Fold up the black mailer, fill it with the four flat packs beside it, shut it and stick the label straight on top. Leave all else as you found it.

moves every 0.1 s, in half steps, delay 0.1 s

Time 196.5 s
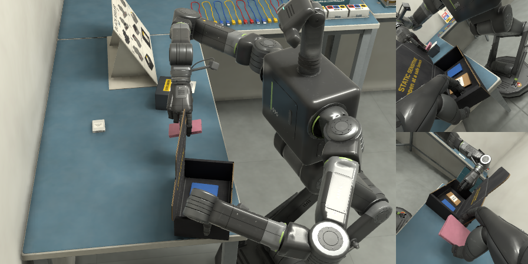C540 R496757564500600500500500400051t515514624i524580626m505581625r490543556l478542551e494721664 L511780484500600500494500400023t515473624i524434625m506434625r490460566l478460559e578743437

Lt500496500i500505500m500505500
Lt500496500i500505500m500505500
Lt500496500i500506500m500505500
Lt500496500i499506500m501500500
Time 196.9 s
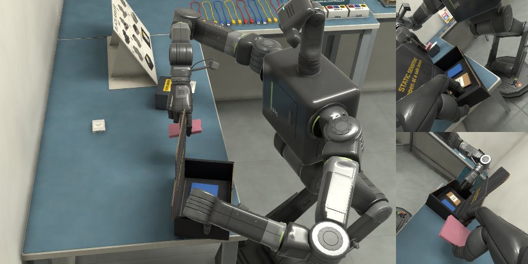C540 R496757564500600500500500400051t513514624i524580626m506581625r490543556l478542551e494721664 L511780484500600500494500400012t515467624i524441626m506441626r490460566l478460559e578743437

Rt502515498m500493499 Lt500495500i499501500
Lt500493498i499504498m500505498
Lt502479492i497512495m499512495r500500497l500500498
Lt504467483i496519491m498518491
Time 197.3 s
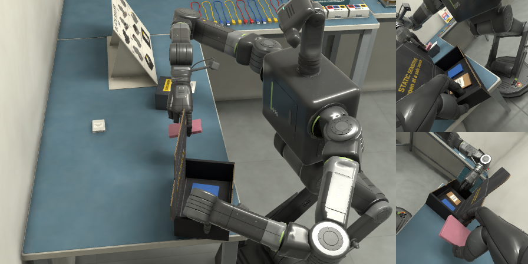C540 R496757564500600500500500400051t513514624i524580626m506581625r490543556l478542551e494721664 L511780484500600500494500400007t515465625i524443626m507442626r490460566l478460559e578743437

Lt505464481i496520491m498518490r500500497l501500497
Lt506464481i496520491m500518490r500500497
Lt507464481r500500497l501499498
Lr500500497l501499498
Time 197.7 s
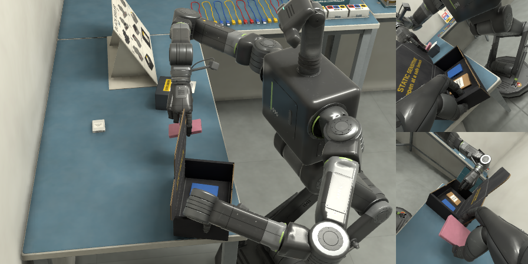C540 R496757564500600500500500400051t514514624i524580626m506581625r490543556l478542551e494721664 L511780484500600500494500400003t514463624i521445625m507444625r490460563l479460556e578743437

Lr500500497l500500498
Ll500500498
Rt503515498 Lr500499497l500500498
hold
L503498498l500499498
